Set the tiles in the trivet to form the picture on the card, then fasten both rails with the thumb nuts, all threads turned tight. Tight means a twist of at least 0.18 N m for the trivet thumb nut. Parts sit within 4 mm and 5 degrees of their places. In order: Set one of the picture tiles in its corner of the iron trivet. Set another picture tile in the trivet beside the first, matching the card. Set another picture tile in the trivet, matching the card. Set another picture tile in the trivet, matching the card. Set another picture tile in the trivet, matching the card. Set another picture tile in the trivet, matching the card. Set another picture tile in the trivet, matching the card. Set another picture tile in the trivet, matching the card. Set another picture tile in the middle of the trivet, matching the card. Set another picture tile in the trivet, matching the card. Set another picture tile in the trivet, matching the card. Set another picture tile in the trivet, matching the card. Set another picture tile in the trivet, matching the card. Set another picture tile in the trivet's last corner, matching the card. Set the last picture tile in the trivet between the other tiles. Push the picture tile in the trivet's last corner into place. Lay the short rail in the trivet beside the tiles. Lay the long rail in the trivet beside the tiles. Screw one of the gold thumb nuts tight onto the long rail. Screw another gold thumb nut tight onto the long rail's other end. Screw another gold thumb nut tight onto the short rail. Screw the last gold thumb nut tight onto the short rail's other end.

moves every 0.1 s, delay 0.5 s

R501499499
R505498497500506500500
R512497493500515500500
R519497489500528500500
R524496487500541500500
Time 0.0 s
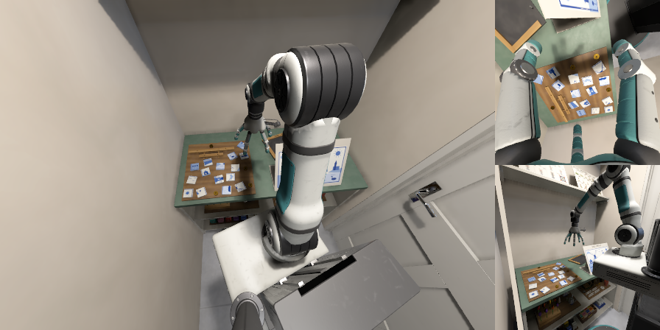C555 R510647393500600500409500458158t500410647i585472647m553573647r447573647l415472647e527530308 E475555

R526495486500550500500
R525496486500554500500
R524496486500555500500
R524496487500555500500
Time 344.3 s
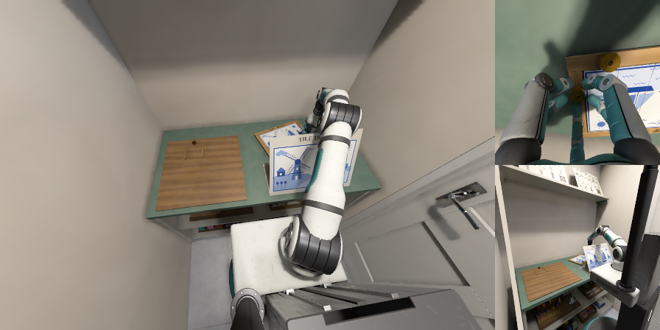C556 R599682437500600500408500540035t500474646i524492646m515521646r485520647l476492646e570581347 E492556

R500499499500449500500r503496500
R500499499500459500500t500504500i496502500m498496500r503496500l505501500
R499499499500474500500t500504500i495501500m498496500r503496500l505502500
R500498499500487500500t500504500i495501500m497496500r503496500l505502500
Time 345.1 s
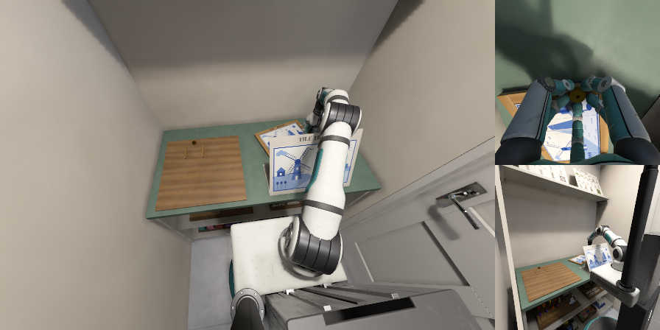C556 R599682437500600500449500414027t500479646i520494647m513518646r488517647l480493647e570581347 E492556

R500499499501510500500t500512493i482505489m489485490r511484489l518507489
R500499499501526500500i482505489r511485489
R500499499500539500500
R500499499500547500500
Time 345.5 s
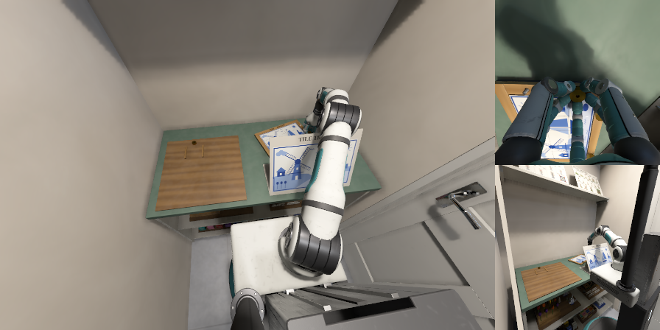C556 R599682438500600500455500411023t500480647i518494648m512517647r489515648l482494648e570581347 E492556

R500499499500551500500
R500499499500552500500
R500499499500551500500
R500499499500551500500
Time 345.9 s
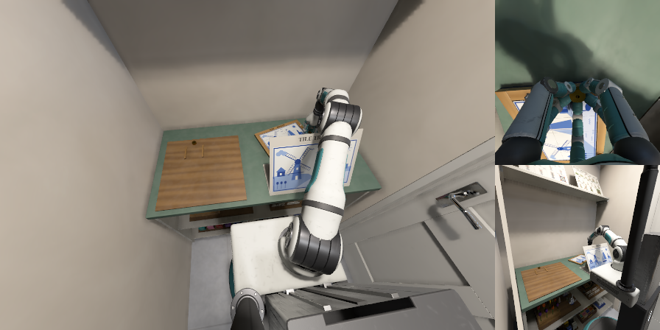C556 R599682438500600500433500425021t500482646i517495646m511515646r490514646l483494646e570581347 E492556

R499499499500552500500
R499499499500552500500
R499499499500551500500
R500499499500551500500
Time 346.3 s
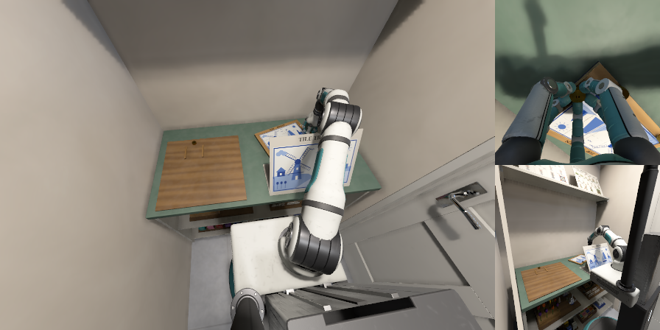C556 R599682438500600500400500492021t500482646i517495646m511515646r490514646l483494646e570581347 E492556

R500499499500552500500
R499499499500552500500
R499499499500551500500
R499499499500551500500
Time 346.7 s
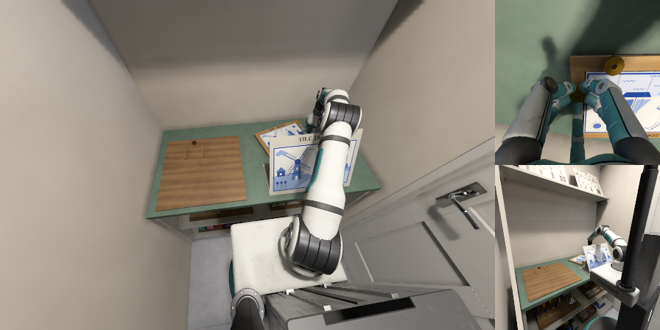C556 R599682438500600500423500564021t500482646i517495646m511515646r490514646l483494646e570581347 E492556

R499499499500552500500
R499499499501552500500
R500499499501551500500
R500499499500551500500
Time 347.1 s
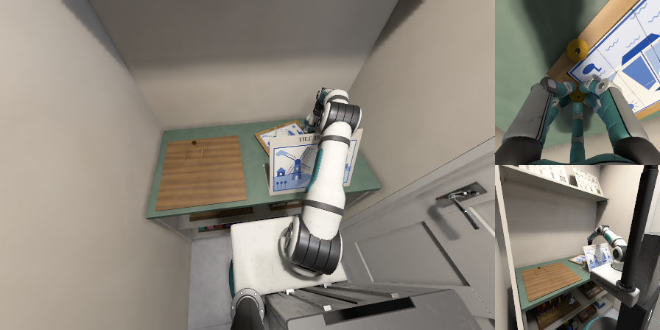C556 R599682437500600500491500600021t500482646i517495646m511515646r490514646l483494646e570581347 E492556

R500499499500552500500
R499499499500552500500
R499499499501551500500
R500499499501551500500
